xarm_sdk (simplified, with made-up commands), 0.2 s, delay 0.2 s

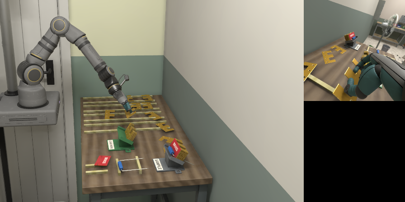R 526 -155 957, 51 1 -86, 2 -100 0, 10, tips 15 23 91, 15 54 92, 5 37 53. Base. Camera 321 -1751 1626, 17 92 -36, 98 -17 3
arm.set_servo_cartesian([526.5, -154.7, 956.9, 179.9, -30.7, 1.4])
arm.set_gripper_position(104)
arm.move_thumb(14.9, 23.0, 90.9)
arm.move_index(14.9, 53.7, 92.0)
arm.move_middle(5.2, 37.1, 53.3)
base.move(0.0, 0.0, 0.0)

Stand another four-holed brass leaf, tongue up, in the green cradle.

arm.set_servo_cartesian([525.7, -167.3, 973.7, 179.8, -37.1, 1.5])
arm.set_gripper_position(0)
arm.move_thumb(15.3, 29.7, 87.8)
arm.move_index(16.0, 46.6, 88.8)
arm.move_middle(5.2, 37.1, 54.0)
base.move(0.1, 0.1, 0.0)
